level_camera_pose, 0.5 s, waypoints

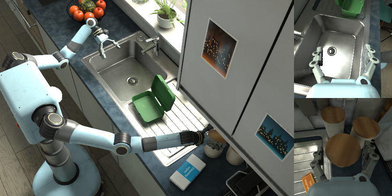R 380 1477 810, 79 54 31, 42 -9 -90, 104. L -218 1473 1420, 54 65 -54, -71 0 -71, 104. Camera 1620, 0 81 59, 100 0 0
R595869452579554531542491410104 L445868605554565446429500429104

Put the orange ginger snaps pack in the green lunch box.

R581863448577554534545491411104 L445868605554565446430500429104
